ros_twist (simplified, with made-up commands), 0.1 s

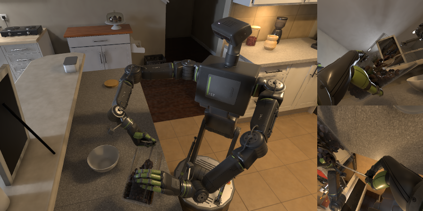R 493 -177 1058, -26 97 -5, 8 -3 -100, 0, tips 15 37 124, 23 49 125, 7 48 123, -10 43 56, -22 41 51. L 675 -106 1059, 41 -88 -24, -29 12 -95, 96, tips 19 14 122, 19 -111 120, 3 -109 124, -13 -109 119, -28 -103 103. Camera 1005 161 1727, -69 -42 -60, -52 85 0

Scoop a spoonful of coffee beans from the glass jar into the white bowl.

right_twist: {linear: {x: -0.070, y: -0.029, z: 0.007}, angular: {x: 0.00, y: 0.00, z: 0.00}}
right_gripper: {position: 0.000}
right_thumb: {thumb_x: 0.000, thumb_y: 0.000, thumb_z: 0.000}
right_index: {index_x: 0.000, index_y: 0.000, index_z: 0.000}
right_middle: {middle_x: 0.000, middle_y: 0.000, middle_z: 0.000}
right_ring: {ring_x: 0.000, ring_y: 0.000, ring_z: 0.000}
right_little: {little_x: 0.000, little_y: 0.000, little_z: 0.000}
left_twist: {linear: {x: 0.000, y: 0.000, z: 0.000}, angular: {x: 0.00, y: 0.00, z: 0.00}}
left_gripper: {position: 0.093}
left_thumb: {thumb_x: 0.000, thumb_y: 0.000, thumb_z: 0.000}
left_index: {index_x: 0.000, index_y: 0.000, index_z: 0.000}
left_middle: {middle_x: 0.000, middle_y: 0.000, middle_z: 0.000}
left_ring: {ring_x: 0.000, ring_y: 0.000, ring_z: 0.000}
left_little: {little_x: 0.000, little_y: 0.000, little_z: 0.000}
